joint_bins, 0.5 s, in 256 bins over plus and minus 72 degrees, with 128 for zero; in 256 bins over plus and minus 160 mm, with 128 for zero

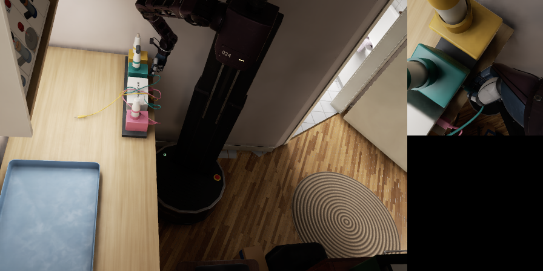R joints -38 62 -82 87 -69 -57 -53, -57 -358 49, 82 12 -56, -51 -31 -80, 6, tips 14 30 103, 20 49 105, 6 49 105, -9 36 47, -18 35 42. Torso joints 919. Base. Camera 1213 37 1290, -64 -2 -77, -32 92 24

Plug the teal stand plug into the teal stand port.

128 129 128 128 128 129 129 0 128 128 128 128 128 128 128 128 128 128 128 128 128 128 128 128 128 128 128
